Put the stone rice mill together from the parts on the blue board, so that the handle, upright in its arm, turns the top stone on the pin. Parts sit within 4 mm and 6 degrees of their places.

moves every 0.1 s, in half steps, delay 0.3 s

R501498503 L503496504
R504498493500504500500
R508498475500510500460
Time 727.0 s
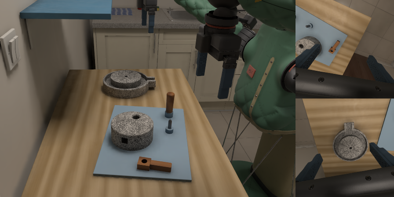C529 R501576535500600500524500403110e533543655 L537571392500600500524500403110e651544343

R515500445500522500460 L502498501
R522504413500536500460e474462424
R528518388500544500470e472454402
R530532380499548502500e470458392
R529546378499550502500e466468386
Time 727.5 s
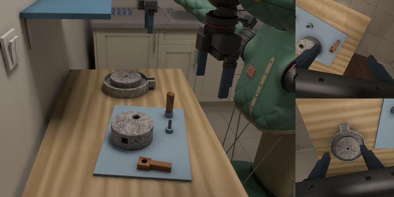C529 R503577526500600500512500401059e531540650 L538571392500600500524500403110e651544343

R527552381497550501500e469472381
R528556384498548499500e473478378
R529556382498548499500e477480374
R529556382499546502500e481486371
R530556380499548502500e484488364
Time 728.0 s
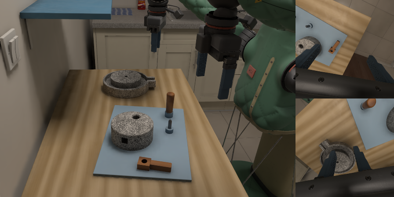C529 R510587494500600501468501405040e524529623 L537571391500600500524500403110e651544343

R529556382497548501500e491494365
R526554383497548501500e495498365
R527556386497546501500e499504362
R525556394497544501500e502510369
R520554418497534501500e500518394
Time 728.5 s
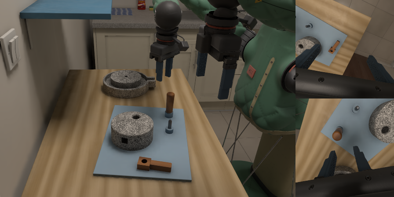C529 R517603462500600501431501428040e521523590 L538571391500600500524500403110e651543344

R514550446499522502500e497524422
R507538477500510500500e492522453
R503522495498504499500
R501508503
hold
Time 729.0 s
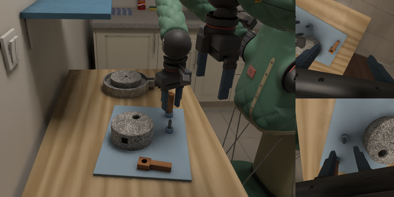C529 R522618440500600501412500452040e523523562 L537571391500600500524500403110e651543344

hold
hold
hold
hold
R502494505
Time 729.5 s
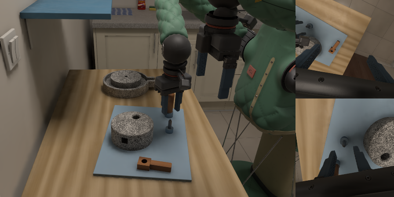C529 R522620440500600500412500452040e522524560 L538571392500600500524500403110e651543344

hold
hold
hold
R504514502
R504530502
R504542502
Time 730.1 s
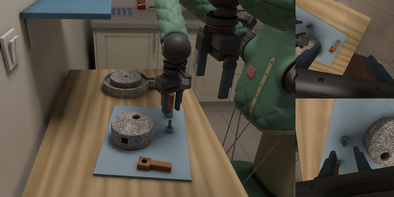C529 R522620440500600500412500452040e522524561 L538571392500600500524500403110e651543344

R503544504499500502500
R503542504
R503532504
R503518504
hold
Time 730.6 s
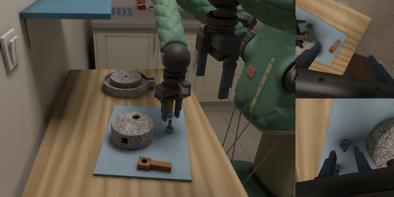C529 R522628440500600500412500452040e520528559 L537571392500600500524500403110e651543344

hold
R501496503500500500460
hold
hold
hold
hold
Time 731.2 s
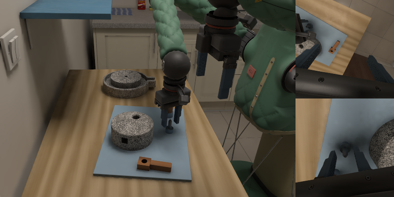C529 R522633440499600500412500452040e519529558 L538571392500600500524500403110e651543344

hold
hold
hold
R502480501e502500492
R501458503e507492499
R495430513500504500500e510482516
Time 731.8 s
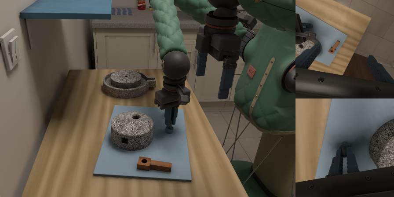C529 R522633440499600500412500452010e519530558 L537571392500600500524500403110e651543344

R486414531500510500500e511474535
R471416561500520500500e509470561
R456430594500532500500e509472583
R445462611500538500500e505484595
R439482624500542500500e504490597
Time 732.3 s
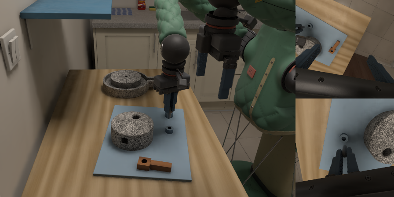C529 R520618444499600500410499457010e522524563 L538571392500600500524500403110e651543344

R439496624500542500500e505496595
R440496622502542501500e507498591
R440498622502542501500e511502589
R439496624500544500500e513504588
R441496623500542500500e513506583
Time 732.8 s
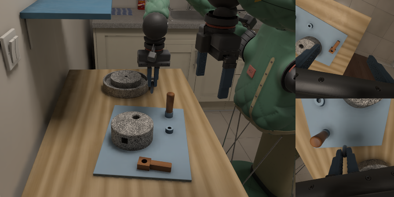C529 R505612474500600500400500491010e526517591 L537571392500600500524500403110e651543344

R441498625502542501500e503528591
R440502622502542501500e492550595
R441508620501542498500e482574601
R451514601501534498500e487562579
R462520577502526501500e487554556
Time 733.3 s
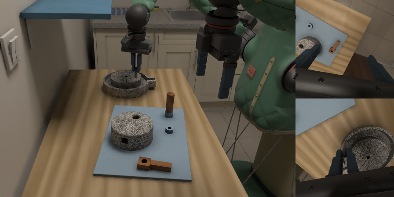C529 R489612506499600500405499530010e531518618 L538571392500600500524500403110e651543343

R481512542501516503500e484544530
R494502515e483534511
Re486520497
R501498503
hold
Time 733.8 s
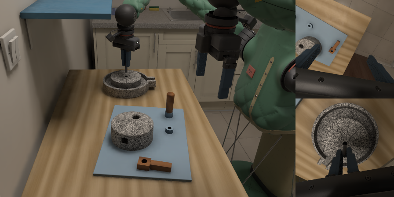C529 R479616526500600500415500552010e529532639 L538571392500600500524500403110e651544343

hold
R503508504
R503518504
R501522503
R502518501
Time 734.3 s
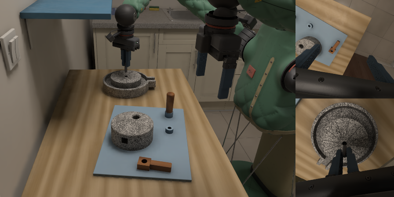C529 R479616526500600501415499552010e528534640 L537571392500600500524500403110e651544343

R504518502
R503520504
R501524503
R501528503e485512486
R501524503
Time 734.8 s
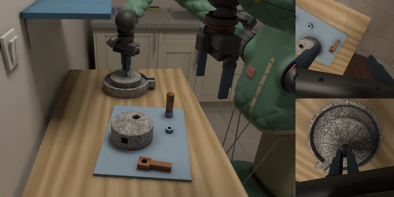C529 R479622526500600501415499552010e527537640 L537571392500600500524500403110e651544343

R501514503
R501504503
hold
hold
R502498501500500500521
